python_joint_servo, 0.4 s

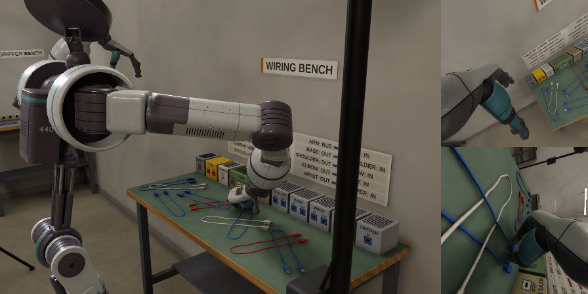R joints 94 36 -129 91 16 17 -2, 674 -38 18, 61 36 -71, -50 86 1, 10, tips 21 36 153, 23 79 154, 8 54 93. L joints 5 76 50 122 85 -102 22, 424 534 562, 0 0 -100, -100 0 0, 119, tips 21 14 152, 30 -130 154, 6 -130 154. Torso joints 557. Base. Camera -370 -1276 739, 58 77 -27, 80 -60 -2
right.servo_j([1.636, 0.631, -2.247, 1.584, 0.273, 0.289, -0.039])
right.gripper.move(0.010)
right.move_thumb(0.021, 0.036, 0.153)
right.move_index(0.023, 0.079, 0.154)
right.move_middle(0.008, 0.054, 0.093)
left.servo_j([0.082, 1.335, 0.881, 2.131, 1.492, -1.775, 0.381])
left.gripper.move(0.119)
left.move_thumb(0.021, 0.014, 0.152)
left.move_index(0.030, -0.130, 0.154)
left.move_middle(0.006, -0.130, 0.154)
torso.move(0.557)
base.move(0.000, 0.000, 0.000)

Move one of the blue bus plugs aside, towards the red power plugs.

right.servo_j([1.634, 0.631, -2.245, 1.588, 0.274, 0.271, -0.040])
right.gripper.move(0.009)
right.move_thumb(0.021, 0.039, 0.153)
left.servo_j([0.082, 1.336, 0.880, 2.130, 1.492, -1.774, 0.380])
